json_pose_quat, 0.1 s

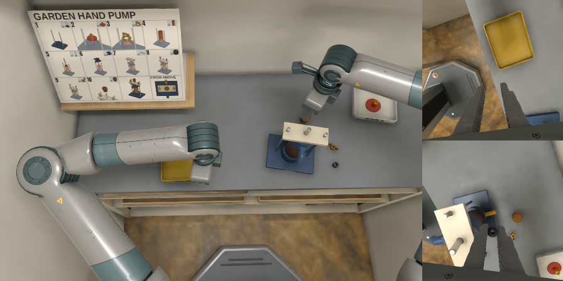R 629 -140 1019, -1 0 -100, 83 -56 -1, 18. L 451 179 1009, 0 0 -100, 98 -18 0, 31. Base. Camera 208 165 1916, 35 -1 -94, -2 -100 0
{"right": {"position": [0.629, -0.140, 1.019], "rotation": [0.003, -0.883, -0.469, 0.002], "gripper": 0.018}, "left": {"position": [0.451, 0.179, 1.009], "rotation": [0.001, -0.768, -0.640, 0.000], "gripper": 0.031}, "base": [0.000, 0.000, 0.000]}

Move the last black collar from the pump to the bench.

{"right": {"position": [0.659, -0.176, 0.969], "rotation": [0.001, -0.871, -0.492, -0.001], "gripper": 0.009}, "left": {"position": [0.451, 0.180, 1.009]}}
